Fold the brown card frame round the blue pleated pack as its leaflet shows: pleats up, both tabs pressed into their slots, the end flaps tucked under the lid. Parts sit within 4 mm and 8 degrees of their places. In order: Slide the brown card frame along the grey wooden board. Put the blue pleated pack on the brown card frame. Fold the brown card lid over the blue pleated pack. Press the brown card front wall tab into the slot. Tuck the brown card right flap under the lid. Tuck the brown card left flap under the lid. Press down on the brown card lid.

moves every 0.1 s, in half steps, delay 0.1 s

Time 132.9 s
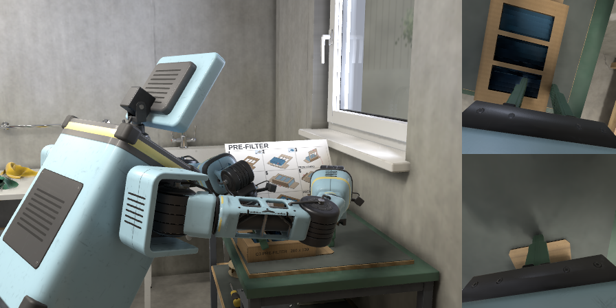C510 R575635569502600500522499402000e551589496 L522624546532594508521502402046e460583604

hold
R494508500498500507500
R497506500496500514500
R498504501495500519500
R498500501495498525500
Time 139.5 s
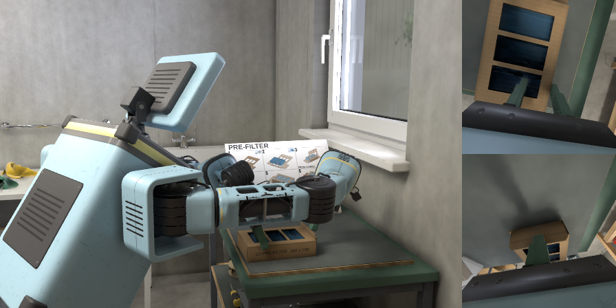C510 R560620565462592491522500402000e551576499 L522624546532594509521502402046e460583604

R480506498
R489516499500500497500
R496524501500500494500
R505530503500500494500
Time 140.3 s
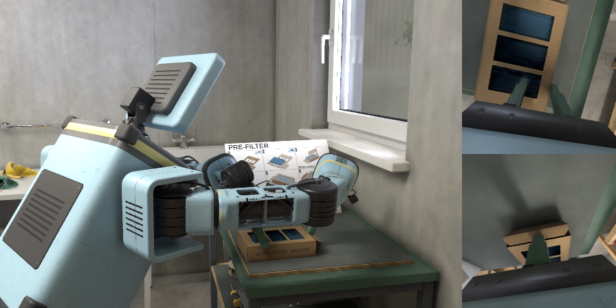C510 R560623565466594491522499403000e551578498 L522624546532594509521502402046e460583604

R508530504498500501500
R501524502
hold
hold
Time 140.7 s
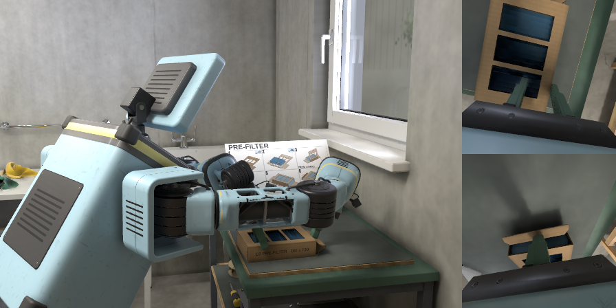C510 R562627565466594491522499403000e551579499 L522624546532594509521502402046e460583604

hold
R498510501
hold
hold
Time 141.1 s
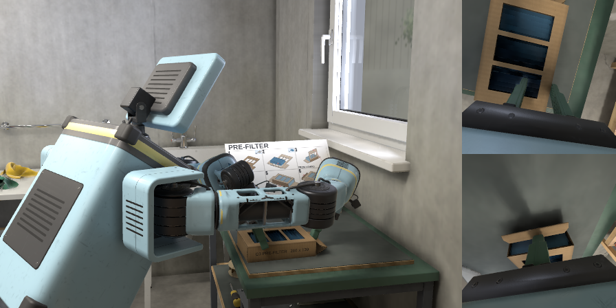C510 R561627565466594491522499403000e551580499 L522624546532594509521502402046e460583604

R498510501
R501510502
R505500503500500497500
R511488504502500493500
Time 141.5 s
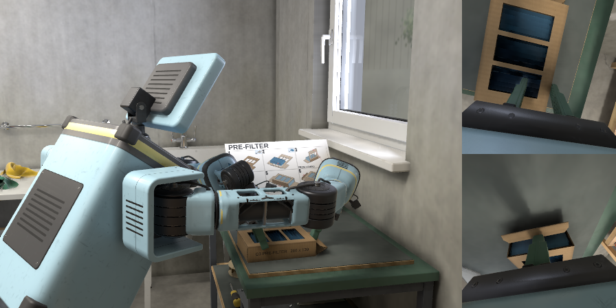C510 R562627566466594491522499403000e551579499 L522624546532594509521502402046e460583604

R524480506502500490500
R536482509502502487500
R540494511504500486500
R542504509503500485500
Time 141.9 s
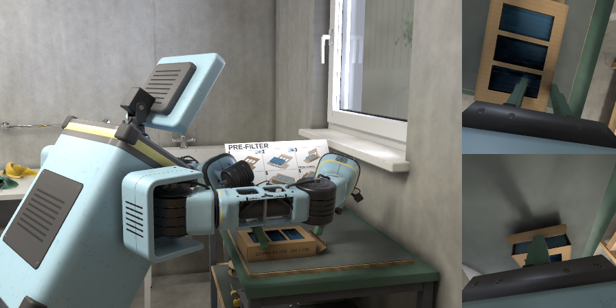C510 R567623567474596493522499402000e550577500 L522624546532594509521502402046e460583604

R528508505502500490500
R511504504502500496500
hold
hold
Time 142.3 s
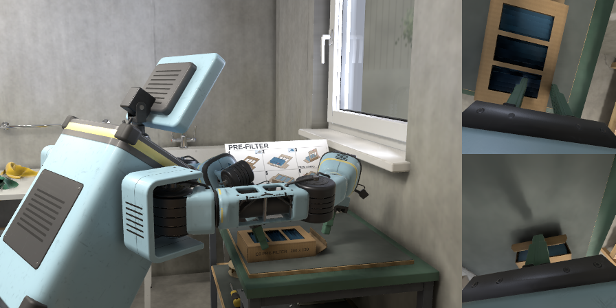C510 R571624568480598495522499402000e550576501 L522624546532594509521502402046e460583604

hold
hold
R501504502
R500504500
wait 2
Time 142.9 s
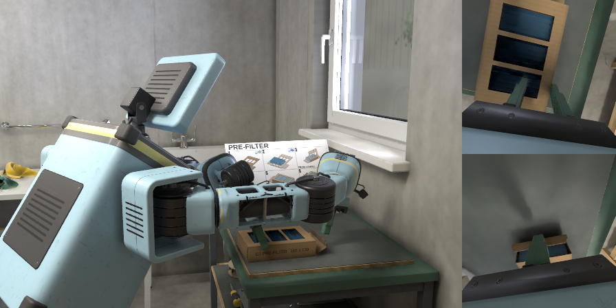C510 R571624568480598495522499402000e550577500 L522624546532594509521502402046e460583604

hold
R497516500498500504500e499500498
R492526499498500507500
R489518499498500507500
R486506499498500510500
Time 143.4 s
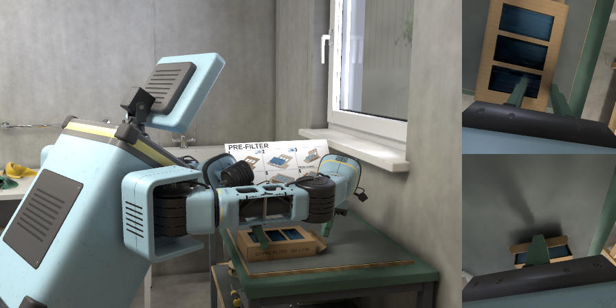C510 R570627567477597494522499402000e550578500 L522624546532594509521502402046e460583604

R485496497498500510500
R483492499498500510500
R485492497498500510500
R485494497498500510500
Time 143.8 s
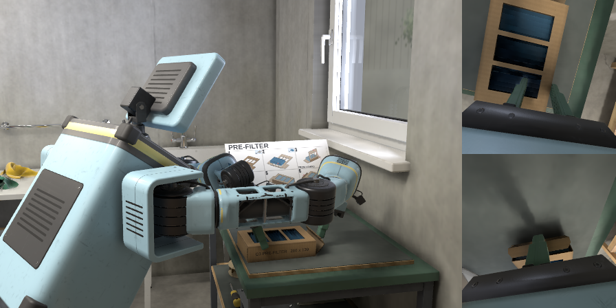C510 R566626566470595493522499402000e550578500 L522624546532594509521502402046e460583604

R485500497498500510500
R489506499498500510500
R494510500
hold
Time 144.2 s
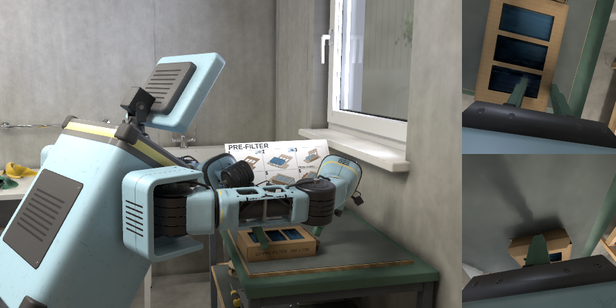C510 R563625566464593492522500402000e550578501 L522624546532594509521502402046e460583604

hold
hold
R502506509499500498520
R503502513500500497540
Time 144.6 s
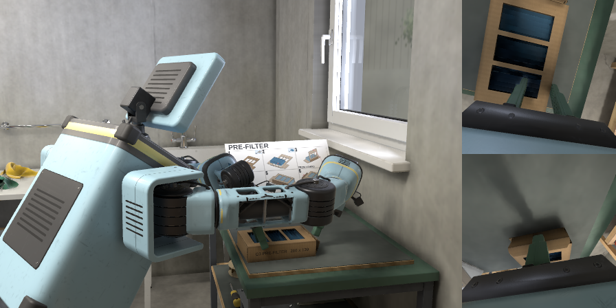C510 R563625566464593491522499402000e550578501 L522624546532594509521502402046e460583604

R502502512500500497540
R503504503500500500540
R503506497498500501540
R503506497500500500528
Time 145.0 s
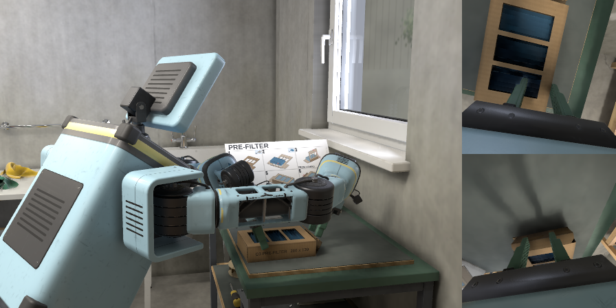C510 R563624568465593492522500402055e550578503 L522624546532594509521502402046e460583604

hold
hold
hold
R503502503501498502500
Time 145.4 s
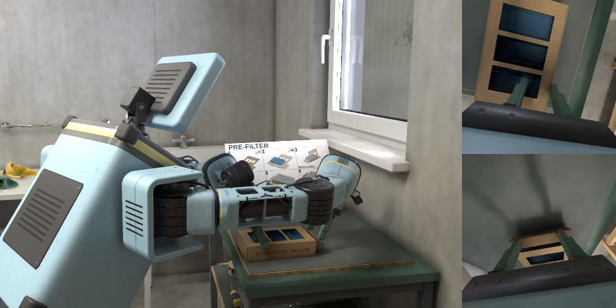C510 R563624567465593492522500402075e550578502 L522624546532594509521502402046e460583604

R504498502513494502500
R504494502524488503500
R503494500527484504500
R500498503523480499500
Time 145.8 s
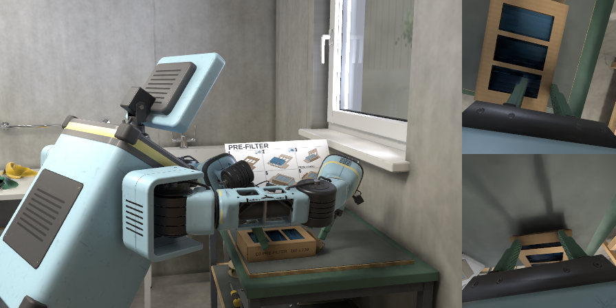C510 R563623568464593500528511405075e551579497 L522624546532594509521502402046e460583604

R498506501512480493500
R500512500502480490500
R504516502501474492500e499492511
R508518504503470495500
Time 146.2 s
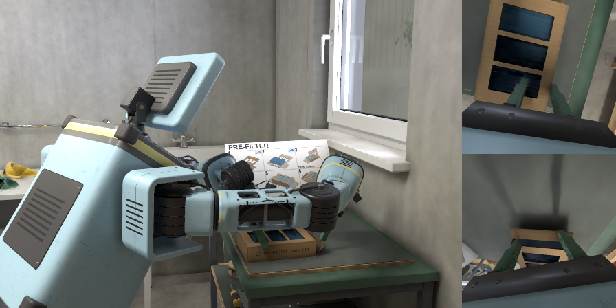C510 R563624568468595502544516412075e551579496 L522624546532594509521502402046e460583604

R505516503506480498500
R498516501507492499500
hold
hold
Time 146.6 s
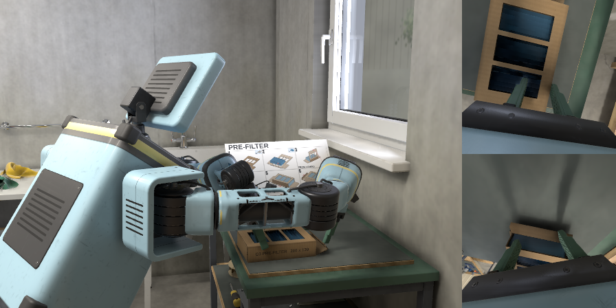C510 R564627568470595501555519419075e551580495 L522624546532594509521502402046e460583604

hold
R522506505509510508500
R539508509519520513500
R535512507519526510500
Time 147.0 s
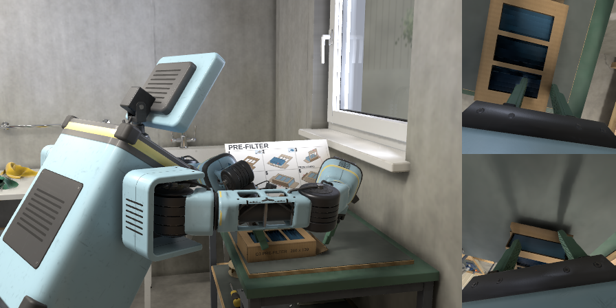C510 R566627568467594507551524417075e552582494 L522624546532594509521502402046e460583604

R514514504512526505500
R498508501505524506500
R489498499501520507500
R485488497498508504500
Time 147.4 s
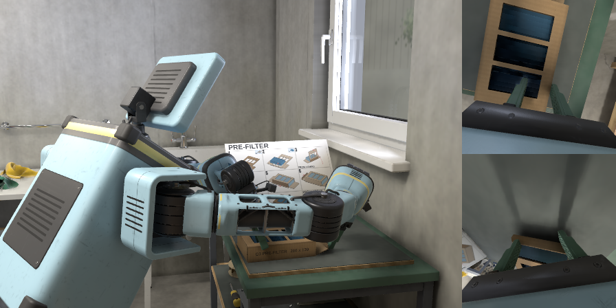C510 R568629569465591521534533412075e552584488 L522624546532594509521502402046e460583604

R482484497497496503500
R482488497497484503500
R482496497497478503500
R489506499493484495500
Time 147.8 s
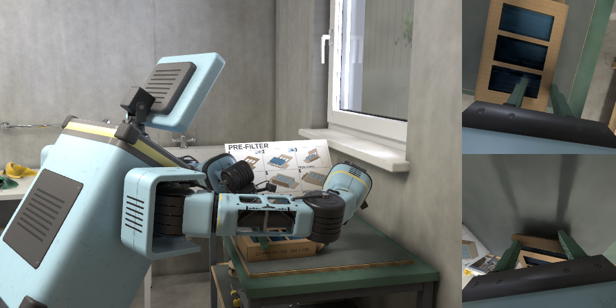C510 R564625568462591518538533413075e552583489 L522624546532594509521502402046e460583604

R494514500488492489500
R497514500491498492500
hold
R501506502
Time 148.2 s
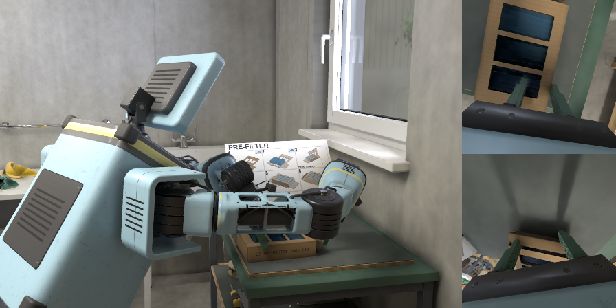C510 R563626567466594511544526414076e552582491 L522624546532594509521502402046e460583604

hold
R501506502499500498500
R498508501492504491500e501486502
R496508501487508485500e501486504
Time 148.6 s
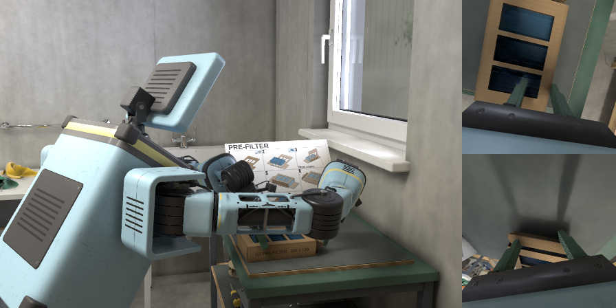C510 R563627567467594510544525414076e552581491 L522624546532594509521502402046e460583604

R493504501494512487500e502490490
R493504501501516489500 L500532506
R494500500505516490500 L500534506
R496496501508514491500 L501536507
